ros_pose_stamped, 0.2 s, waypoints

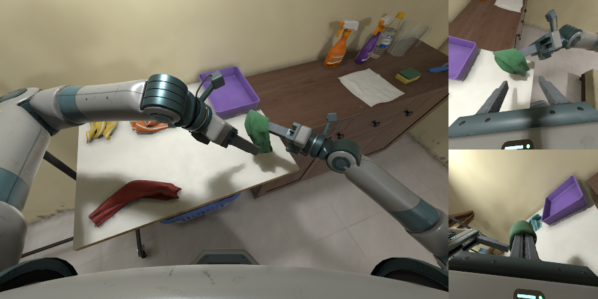R 539 -95 983, 56 82 -11, 36 -36 -86, 4. L 449 -54 1001, 19 -61 -77, -78 -57 26, 85. Base. Head 0 56. Camera 126 -1 1443, 56 0 -83, 0 -100 0
right_pose: {position: {x: 0.5387, y: -0.0950, z: 0.9828}, orientation: {x: -0.744, y: 0.027, z: -0.355, w: 0.565}}
right_gripper: {position: 0.0036}
left_pose: {position: {x: 0.4486, y: -0.0537, z: 1.0006}, orientation: {x: 0.857, y: -0.384, z: 0.228, w: 0.255}}
left_gripper: {position: 0.0845}
base: {forward: 0.0000, left: 0.0000, turn_left: 0.000}
head: {pan: 0.000, tilt: 0.977}

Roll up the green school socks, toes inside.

right_pose: {position: {x: 0.5386, y: -0.0951, z: 0.9829}, orientation: {x: -0.744, y: 0.028, z: -0.355, w: 0.565}}
right_gripper: {position: 0.0005}
left_pose: {position: {x: 0.4517, y: -0.0709, z: 0.9871}, orientation: {x: 0.877, y: -0.296, z: 0.251, w: 0.283}}
head: {pan: 0.001, tilt: 0.977}
